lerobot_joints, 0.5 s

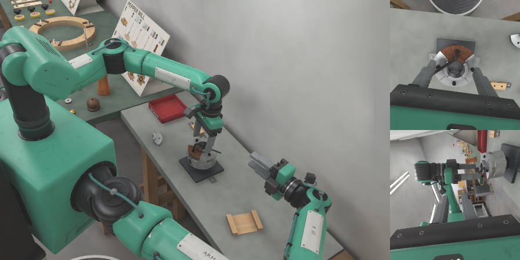R joints 103 92 -114 106 2 66 -13, 471 -379 1094, 17 98 1, 0 1 -100, 26. L joints 96 -6 -91 76 -76 95 -123, 509 -167 1013, -14 6 -99, 43 90 0, 75. Torso joints 615. Base. Camera -237 -661 1855, 61 43 -66, 61 -79 5
{"right_j1.pos": 102.6, "right_j2.pos": 92.2, "right_j3.pos": -114.4, "right_j4.pos": 105.9, "right_j5.pos": 2.0, "right_j6.pos": 66.4, "right_j7.pos": -12.9, "right_grip.pos": 23, "left_j1.pos": 96.4, "left_j2.pos": -6.2, "left_j3.pos": -90.8, "left_j4.pos": 76.0, "left_j5.pos": -76.4, "left_j6.pos": 94.5, "left_j7.pos": -123.0, "left_grip.pos": 68, "t1.pos": 615.0, "forward.pos": 0.0, "left.pos": 0.0, "turn_left.pos": 0.0}

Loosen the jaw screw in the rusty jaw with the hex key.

{"right_j1.pos": 102.5, "right_j2.pos": 92.2, "right_j3.pos": -114.4, "right_j4.pos": 105.9, "right_j5.pos": 2.1, "right_j6.pos": 66.4, "right_j7.pos": -12.9, "right_grip.pos": 23, "left_j1.pos": 96.5, "left_j2.pos": -6.2, "left_j3.pos": -90.9, "left_j4.pos": 76.3, "left_j5.pos": -76.6, "left_j6.pos": 94.4, "left_j7.pos": -122.8, "left_grip.pos": 7, "t1.pos": 615.0, "forward.pos": -0.1, "left.pos": -0.1, "turn_left.pos": 0.0}
